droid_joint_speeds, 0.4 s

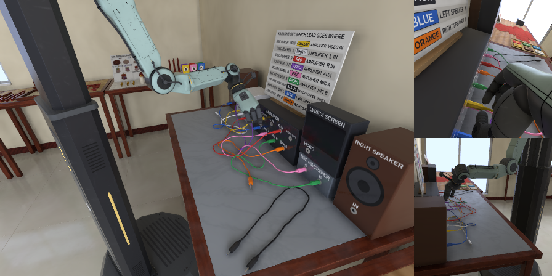R joints 13 13 78 -41 -90 119, 548 -264 893, 29 -20 -94, -59 -81 -1, 6, tips 22 38 129, 24 75 130, 8 51 87, -13 49 77. Torso joints 803. Base. Camera -220 -746 1310, 59 65 -49, 71 -70 -6

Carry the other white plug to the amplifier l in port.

[-0.01, -0.04, 0.08, 0.00, -0.04, -0.01, 0.92, -0.001, 0.003, -0.002, 0.001, -0.004, 0.002, -0.001, 0.006, 0.009, 0.000, 0.000, 0.000, 0.000, 0.000, 0.000, 0.000]
